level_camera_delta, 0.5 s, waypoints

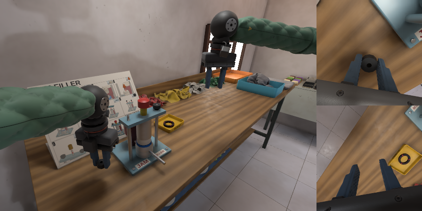R 221 181 594, 0 100 -1, -100 0 -6, 39. L -172 374 377, 0 100 0, 97 0 -25, 28. Base. Camera 443, 1 42 91, 100 -2 0

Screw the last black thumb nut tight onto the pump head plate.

R500500500 L522385521500380500490 B500500500
